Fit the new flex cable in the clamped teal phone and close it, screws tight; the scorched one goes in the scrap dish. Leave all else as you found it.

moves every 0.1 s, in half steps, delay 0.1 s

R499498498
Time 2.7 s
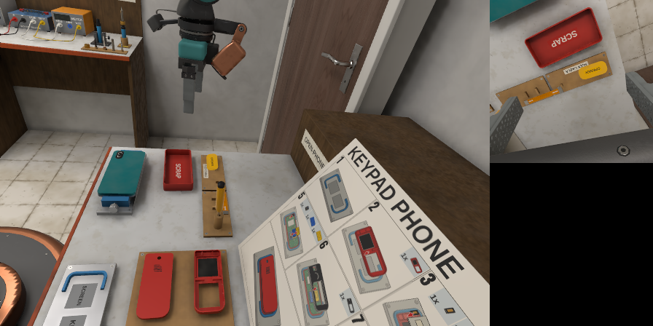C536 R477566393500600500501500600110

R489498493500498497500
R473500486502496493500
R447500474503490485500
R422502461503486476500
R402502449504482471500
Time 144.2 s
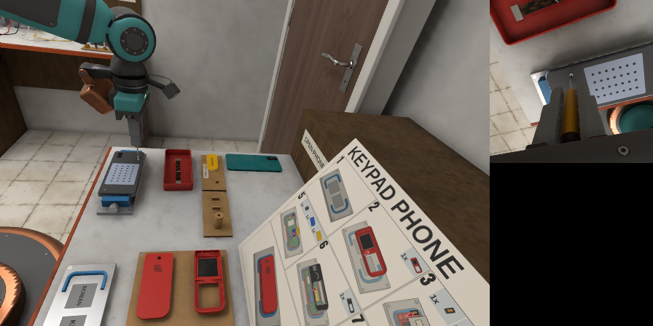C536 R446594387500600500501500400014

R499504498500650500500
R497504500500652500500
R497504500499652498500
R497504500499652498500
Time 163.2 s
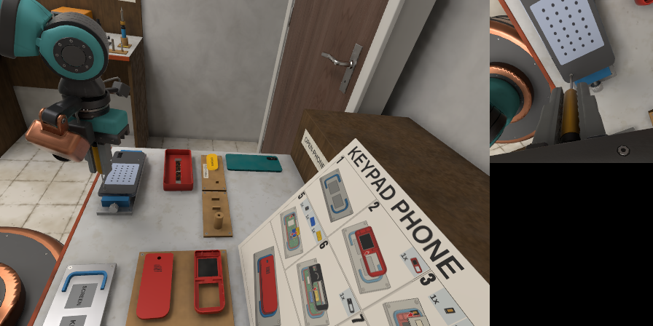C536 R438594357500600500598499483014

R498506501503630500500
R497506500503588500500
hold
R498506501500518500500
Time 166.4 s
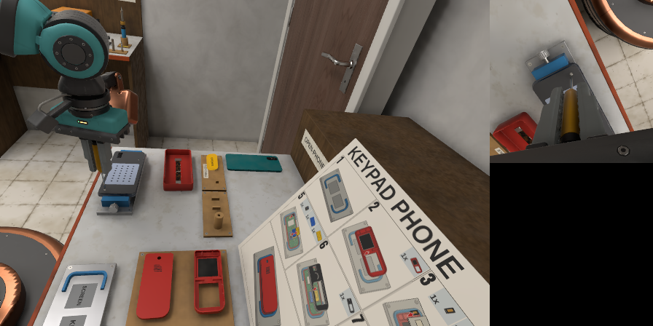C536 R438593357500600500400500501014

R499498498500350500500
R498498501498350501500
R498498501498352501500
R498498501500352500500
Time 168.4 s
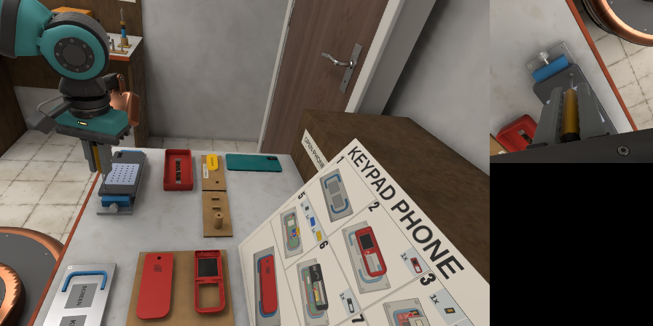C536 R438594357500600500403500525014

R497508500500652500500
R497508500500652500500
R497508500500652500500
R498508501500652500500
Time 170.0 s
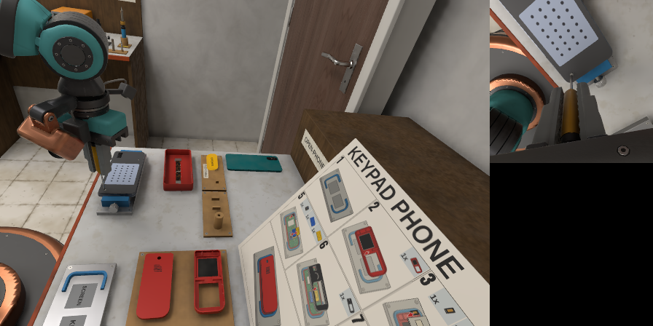C536 R438594357500600500594499465014

R500508500500616500500
hold
R500508500502532499500
hold
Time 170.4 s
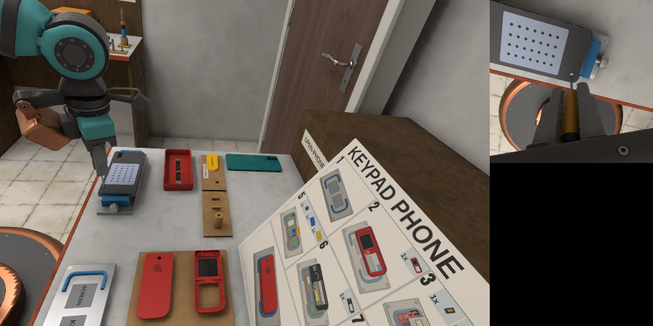C536 R438594357500600500559500419014

hold
hold
R500500500
R500494500500494500500
R500492500500456500500
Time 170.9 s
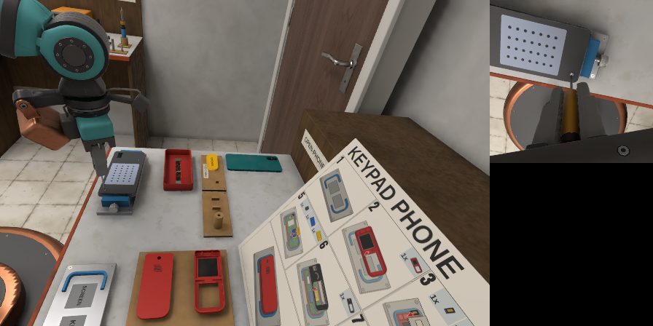C536 R438594357500600500557500418014

R498492501500412500500
R497492500500376500500
R497496500500360500500
R497496500500354500500
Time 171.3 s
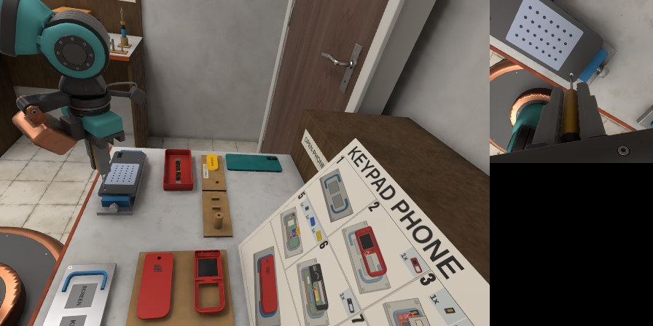C536 R438593357500600500587500451014

R497498500500352497500
R498498501500352497500
R497498500502350499500
R497498500500350500500
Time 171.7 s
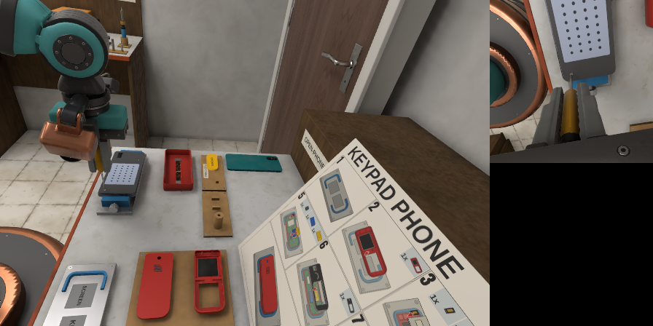C536 R438593357500600500596500529014

R497498500500350500500
R497498500500352500500
R499498498500352500500
R499498498500352500500
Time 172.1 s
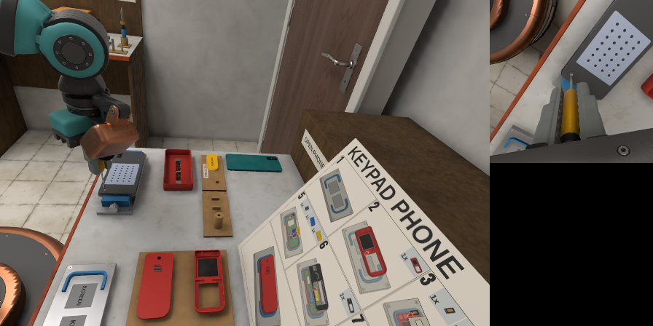C536 R438593357500600500545500589014

R500498500502350499500
R498498501502350499500
R497498500502350499500
R497498500500350500500
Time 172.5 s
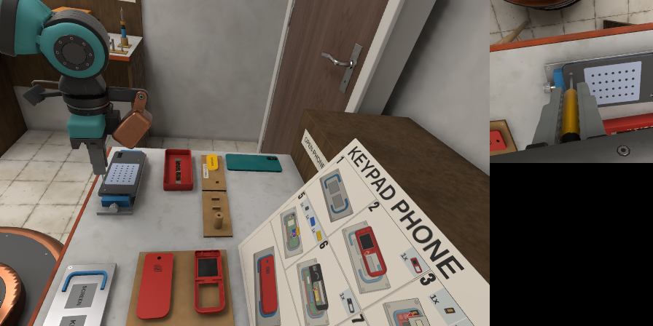C536 R438593357500600500466500594014

R499498498500350500500
R499498498500350500500
R499498498500352500500
R497498500500352500500
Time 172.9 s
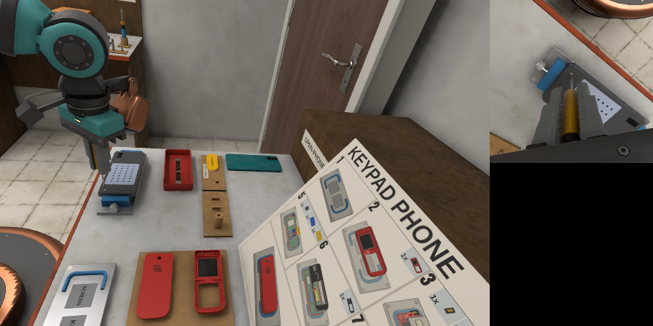C536 R438593357500600500408500540014

R498498501500352500500
R498498501500350500500
R500498500500350500500
R499498498500350500500
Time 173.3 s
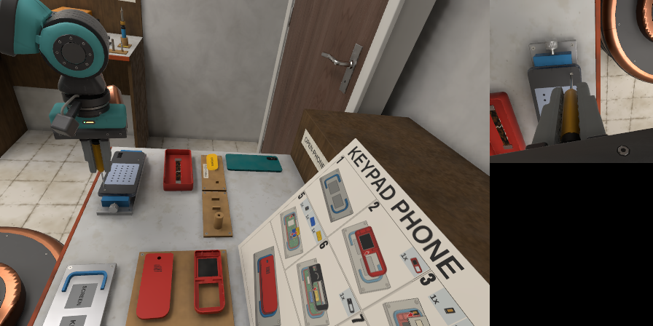C536 R438593357500600500408500461014

R499498498500350500500
R497498500500350500500
R498498501500350500500
R498500501498372501500
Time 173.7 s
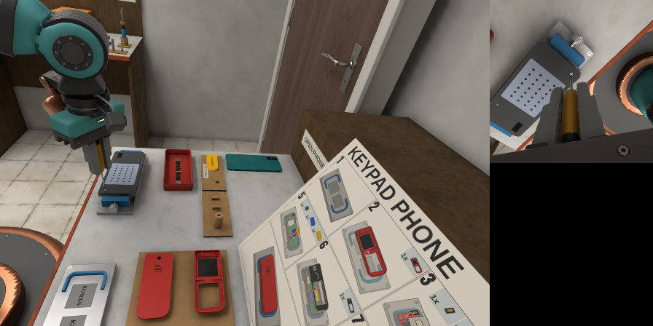C536 R438593357500600500465500406014

R498508501498414501500
R497512500500476500500
R497510500500546500500
R497506500500602500500
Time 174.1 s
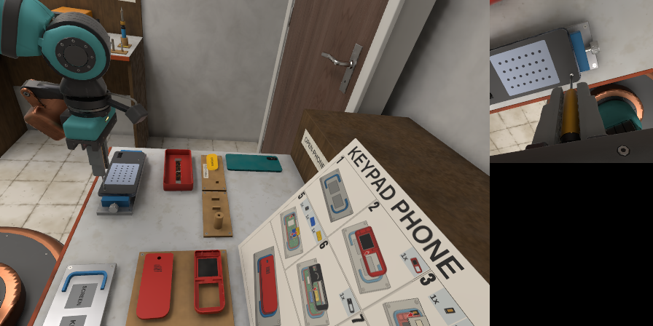C536 R438594357500600500507500400014

R497506500500634500500
R497506500500646500500
R497506500500650500500
R497506500500652500500
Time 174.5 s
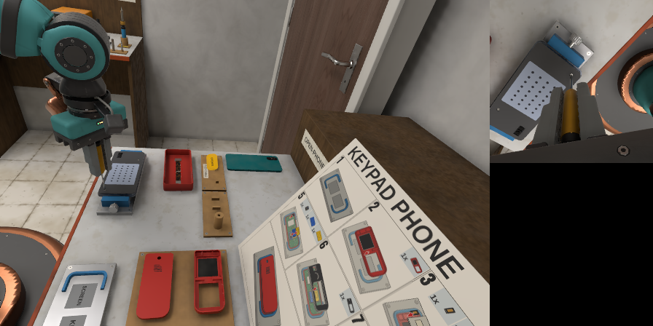C536 R438594357500600500443500418014

R497506500500652500500
R497506500500652500500
R497506500500652500500
R497506500500652500500
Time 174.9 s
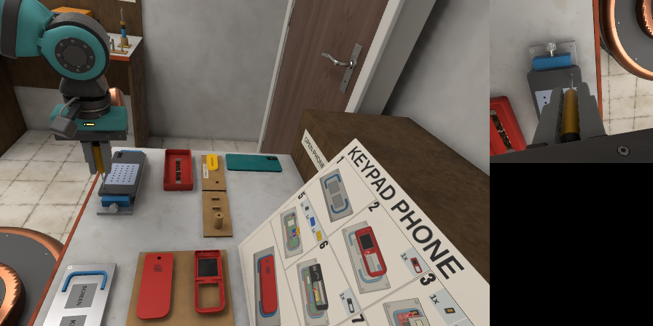C536 R438594357500600500401500484014

R497506500500652500500
R497506500500652500500
R498506501500652500500
R498506501500652500500
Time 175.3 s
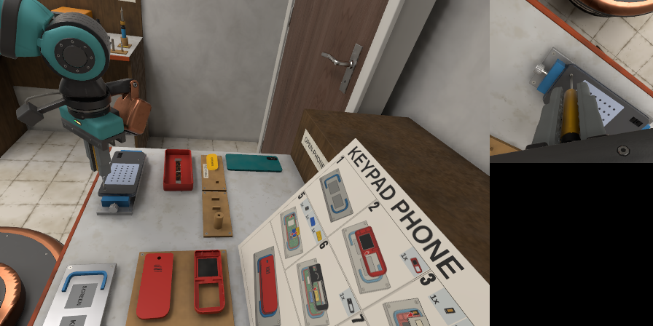C536 R438594357499600500421500561014

R498506501499652498500
R498506501499652498500
R498506501499652498500
R498506501500652500500
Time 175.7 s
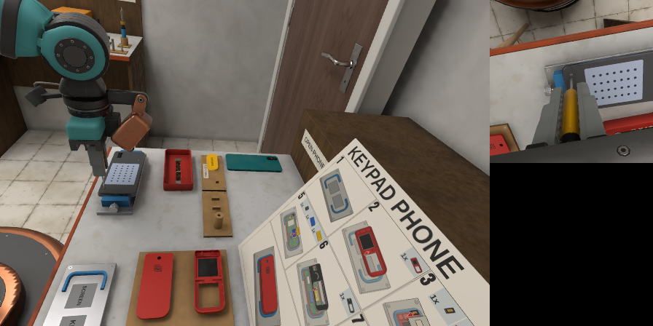C536 R438594357500600500490500600014

R498506501500652500500
R498506501500652500500
R498506501500652500500
R498506501500652500500
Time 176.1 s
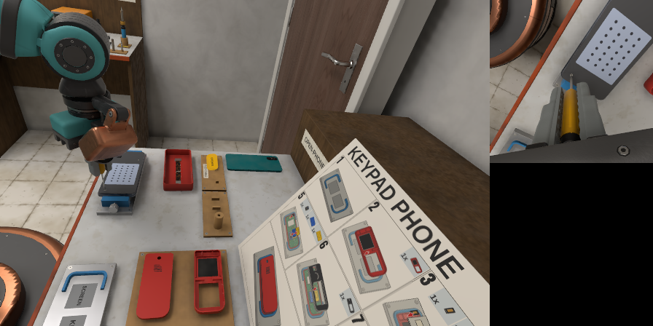C536 R438594357500600500566500576014

R498506501500652500500
R498506501500650500500
R498506501500650500500
R498506501500652500500
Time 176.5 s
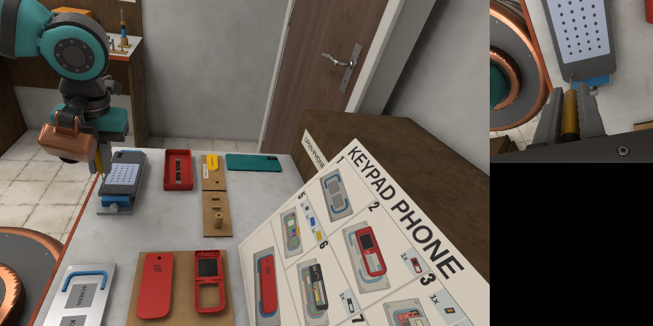C536 R438594357500600500600500505014

R500506500500652500500
R500506500500650500500
R499506498500616500500
hold
